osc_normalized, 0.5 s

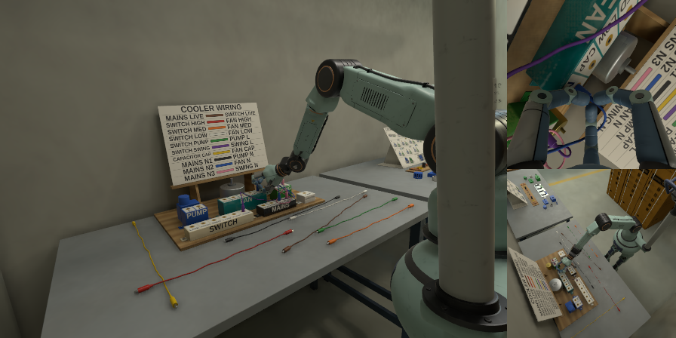R 746 -42 907, 83 23 -51, 50 11 86, 8, tips 0 -12 130, 11 6 132, -11 6 132. Base. Camera -175 567 1227, 82 -53 -22, -55 -83 -6

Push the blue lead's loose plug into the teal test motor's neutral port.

[-0.018, -0.002, 0.024, 0.000, 0.000, 0.000, 0.63, 0.000, -0.035, 0.004, 0.003, 0.003, 0.004, -0.009, 0.007, -0.002, 0.000, 0.000, 0.000]
